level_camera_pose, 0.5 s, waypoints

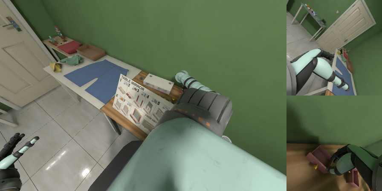R 394 630 554, 0 100 -1, 100 0 4, 22, tips 13 22 105, 18 56 105, 4 56 105. L -375 348 84, 17 -1 98, 94 -29 -17, 81, tips 13 10 103, 18 -89 104, 3 -89 105. Base. Head -51 50. Camera 712, 3 79 62, 100 -4 0
R598658388500600499600500504022t500500500i500500500m500500500 L406587271517499598594471483081t500500500i500500500m500500500 B500500500 E500500

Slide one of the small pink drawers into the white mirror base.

R598670389500600499600500505022
